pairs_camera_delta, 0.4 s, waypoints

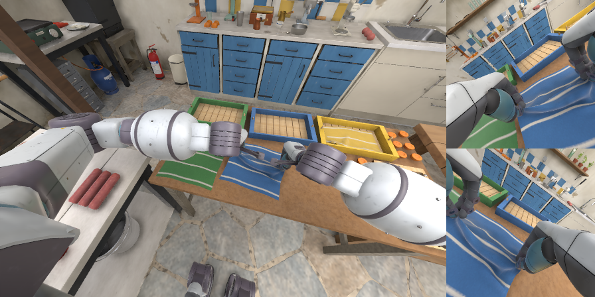R 244 70 609, 0 58 81, 27 -78 56, 0, tips 19 50 154, 26 63 155, 6 61 154. L 57 19 627, 0 58 81, -27 78 -56, 0, tips 19 -63 150, 31 -75 154, 6 -89 152. Base. Head 15 54. Camera 595, 0 -58 -81

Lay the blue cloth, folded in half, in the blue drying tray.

R: position x=+15 y=-88 z=-94 rotation rx=+0.0 ry=-0.3 rz=-0.4 thumb thumb_x=+6 thumb_y=+34 thumb_z=-14 index index_x=+3 index_y=-20 index_z=-9 middle middle_x=+1 middle_y=-9 middle_z=-5 | L: position x=+12 y=-68 z=-86 rotation rx=-0.4 ry=-0.8 rz=-0.6 thumb thumb_x=+5 thumb_y=-19 thumb_z=-9 index index_x=-1 index_y=+19 index_z=-7 middle middle_x=+0 middle_y=+0 middle_z=+0 | base forward=+0 left=+0 turn_left=+0.0
